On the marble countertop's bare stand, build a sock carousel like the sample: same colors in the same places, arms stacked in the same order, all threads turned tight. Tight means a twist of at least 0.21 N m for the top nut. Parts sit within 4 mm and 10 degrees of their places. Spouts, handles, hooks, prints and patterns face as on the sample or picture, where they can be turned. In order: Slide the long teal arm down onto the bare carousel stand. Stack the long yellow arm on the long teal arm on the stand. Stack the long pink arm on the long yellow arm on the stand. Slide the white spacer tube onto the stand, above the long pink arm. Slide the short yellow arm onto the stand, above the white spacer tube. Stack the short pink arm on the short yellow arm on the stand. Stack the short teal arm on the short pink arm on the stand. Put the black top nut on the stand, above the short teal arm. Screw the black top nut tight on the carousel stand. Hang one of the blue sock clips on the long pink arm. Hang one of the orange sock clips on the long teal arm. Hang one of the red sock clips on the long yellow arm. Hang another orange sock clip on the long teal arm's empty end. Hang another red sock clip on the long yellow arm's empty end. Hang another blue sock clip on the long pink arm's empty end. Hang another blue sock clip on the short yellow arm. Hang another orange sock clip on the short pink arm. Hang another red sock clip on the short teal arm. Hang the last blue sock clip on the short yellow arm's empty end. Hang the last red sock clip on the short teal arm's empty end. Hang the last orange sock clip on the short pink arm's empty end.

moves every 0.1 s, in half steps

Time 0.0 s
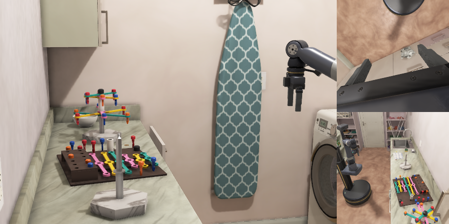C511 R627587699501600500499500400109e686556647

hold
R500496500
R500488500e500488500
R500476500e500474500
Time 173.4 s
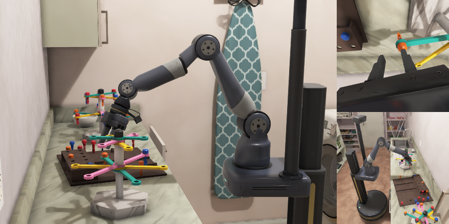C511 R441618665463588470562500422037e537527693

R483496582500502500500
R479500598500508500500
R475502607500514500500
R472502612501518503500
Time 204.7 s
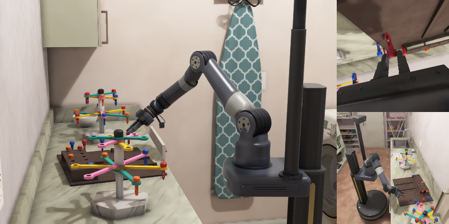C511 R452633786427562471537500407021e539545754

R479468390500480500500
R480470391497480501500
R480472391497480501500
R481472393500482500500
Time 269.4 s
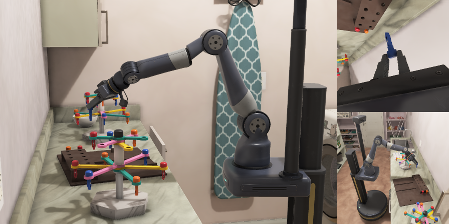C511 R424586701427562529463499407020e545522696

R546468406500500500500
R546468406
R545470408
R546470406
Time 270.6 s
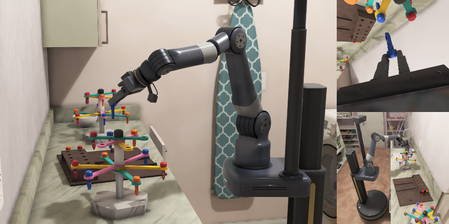C511 R454571637427561530461499408020e558520676

R546500405
R546510406
R545520408
R540536419
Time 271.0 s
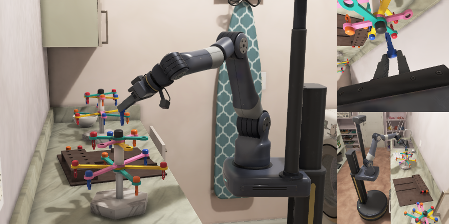C511 R464573616427562530461499408020e558524664

R534550434
R520552461497500501500
R509544484
R503524497
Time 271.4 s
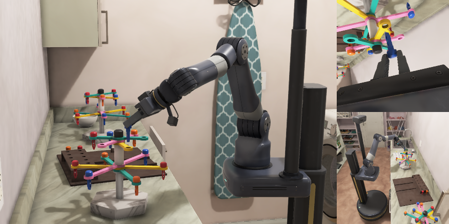C511 R469583605427561529461497408020e557529657

R502508501
hold
hold
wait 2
R500498504
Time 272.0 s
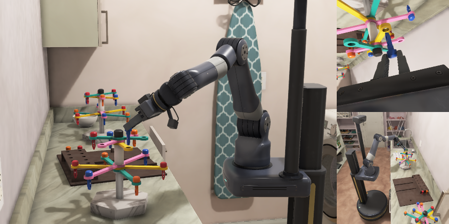C511 R469585605427562529461497408020e557529657

R499498506
hold
hold
hold
R501508503
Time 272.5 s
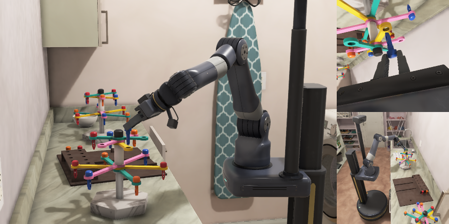C511 R469585605427562529461497408020e557529657

R501520503500502500500
R501528503
R502530501
R503532503
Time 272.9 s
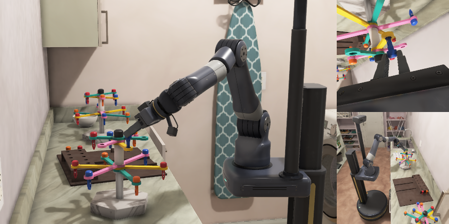C511 R469591605427561530461498408020e556530656

R503530503
R501518503
hold
hold
hold
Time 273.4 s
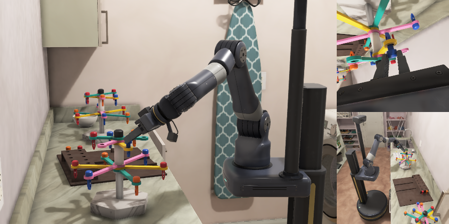C511 R469595606427561530461498408020e556531655

R502506501
R500512500
R500514500
R501512503
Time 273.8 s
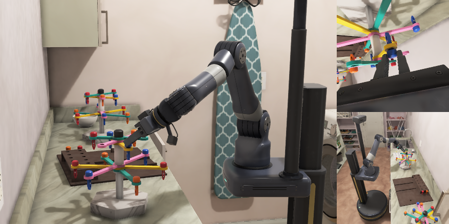C511 R469598605427561530461498408020e555532654

R501508503
hold
hold
R501500503500500500517
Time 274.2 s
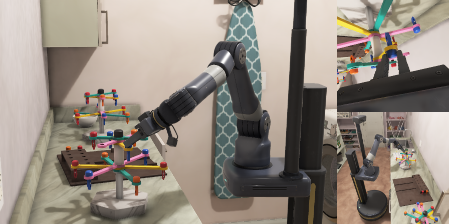C511 R469598605427561530461498408022e555532654

hold
hold
hold
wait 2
R501478503500500500495
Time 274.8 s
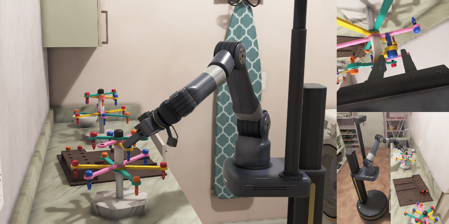C511 R469598605427561530461498408037e555532654

R500458504498502499500
R499450513499504497500
R495452526501504498500
R487454549501506498500
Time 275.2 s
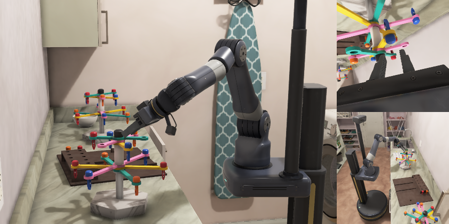C511 R468589608428562531459498409032e556530657

R482458571499506497500
R474470589499508497500
R471482601499510497500
R468496606499510497500
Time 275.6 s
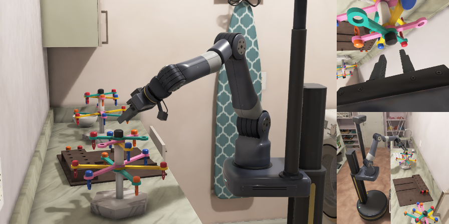C511 R462583626432564535453499412032e556524667

R468502606497508497500
R469508604497508497500
R469512604499510497500
R467516605499510497500
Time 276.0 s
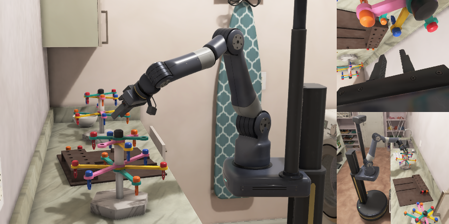C511 R455585649436566539447498415032e555521677

R467518605499510497500
R467522604499510497500
R468524602499510497500
R467526599498508499500
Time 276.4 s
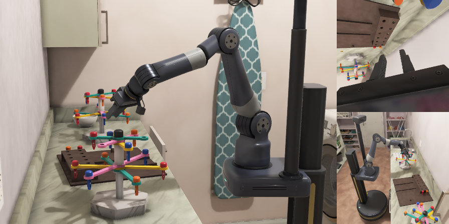C511 R447590672441568543441499419032e552520683

R467528599498508499500
R466530601497510497500
R465530598497510497500
R463532598499508497500
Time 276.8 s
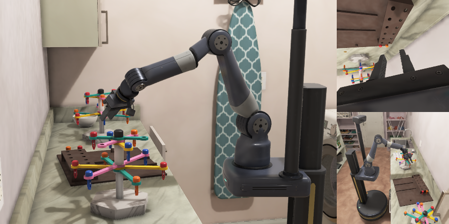C511 R439597693445570545436499423032e545522689

R464534596498508499500
R463536598498510499500
R464536596499510497500
R462538595499508497500
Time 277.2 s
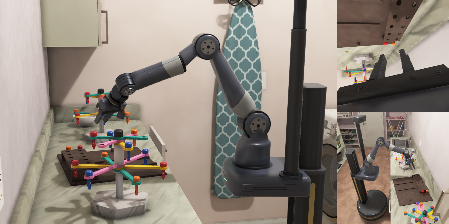C511 R430605714450572548430499428032e536527695

R461540592498508499500
R460540591498510499500
R460542591499510497500
R459546589499508497500
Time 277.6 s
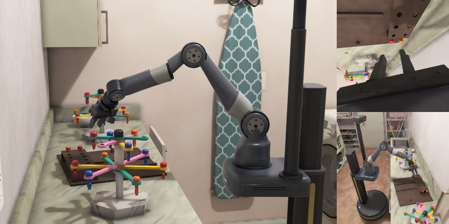C511 R421614734455574550426500433032e524536703

R455548587498508499500
R453550582496510498500
R451552577496510498500
R449552567498508499500
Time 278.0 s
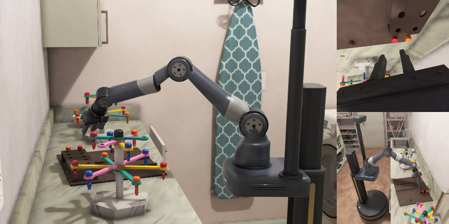C511 R410626752460576551421500439032e512552712

R451552557500506500500
R458544541500506500500
R469530521500504500500
R483514508
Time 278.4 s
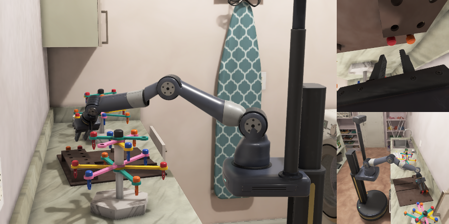C511 R400636762463577553418500442032e503570716

hold
hold
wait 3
R503498499
R503498497
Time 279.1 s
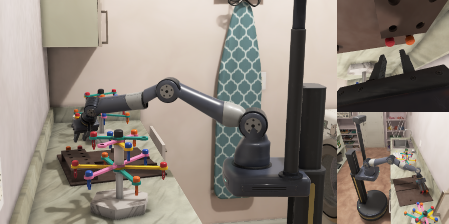C511 R399636762463576553418500442032e502572717

hold
hold
hold
R501516503
R501532503
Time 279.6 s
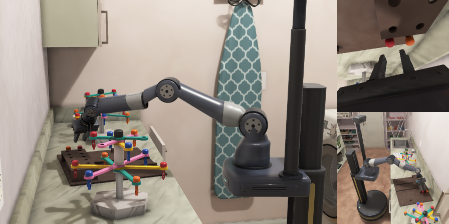C511 R399637762463576553418500442032e502572717

R501536503
R502528501
R504516502
R502504501
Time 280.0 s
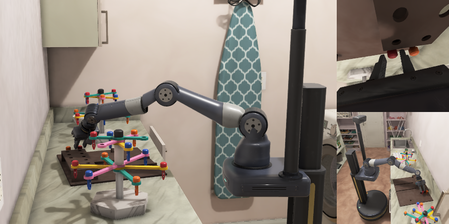C511 R399644762463576553418500442032e501575717

hold
R503498499
hold
R503498499498500499467
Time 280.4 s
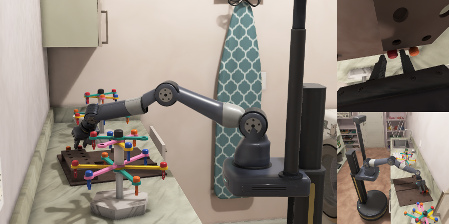C511 R399644762463576553418500442032e501575717

hold
R502498501
hold
hold
hold
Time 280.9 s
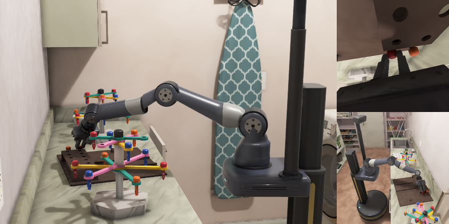C511 R399644762463577552418500442021e501576717

R497482501502496501500
R490464502502492501500
R486452498499488502500
R485450494499484502500
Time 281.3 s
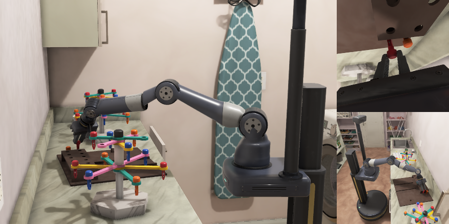C511 R397637762459576550423500437021e502574717

R489448486500482500500
R496448479500480500500
R508442466500476500500
R520434454500472500500
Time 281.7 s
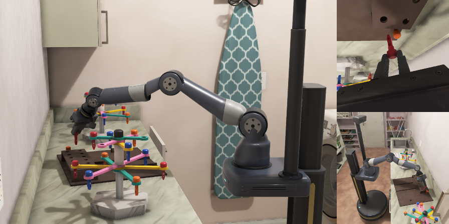C511 R397625756451576542435500424021e505564717

R531432439500468500500
R540434428500466500500
R547436424498464499500
R551442424498464499500
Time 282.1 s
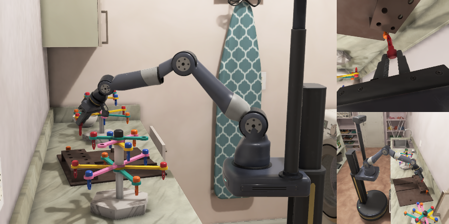C511 R405611740442576528457500410021e518544712

R554446421500462500500
R555448419500462500500
R558452418498464499500
R559454417498464499500
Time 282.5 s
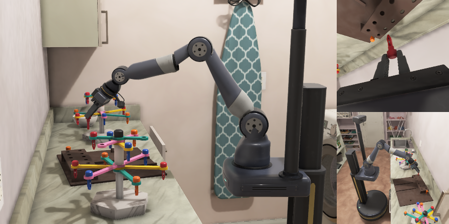C511 R418600722436576510484500401021e533529708

R561458417500462500500
R562460418500462500500
R563460416498462499500
R564462415499462497500
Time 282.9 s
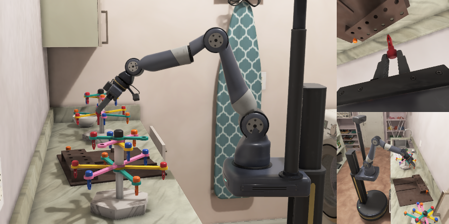C511 R431591704436576492513500401021e547521704

R563464416501462498500
R564466415500462500500
R567468414498462499500
R567468414498462499500
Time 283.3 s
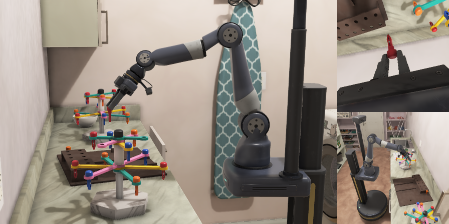C511 R446584685441576474540500408021e560516701

R567470414500462500500
R565472413500462500500
R566474411498462499500
R566476411499462497500
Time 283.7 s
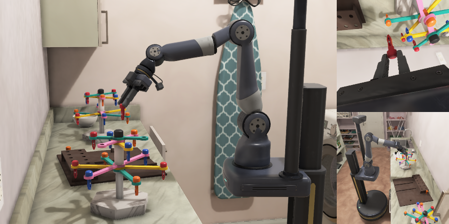C511 R460578665450576458564500423021e570513700

R566476409499462497500
R566480411500462500500
R565482408500462500500
R563486407498462499500
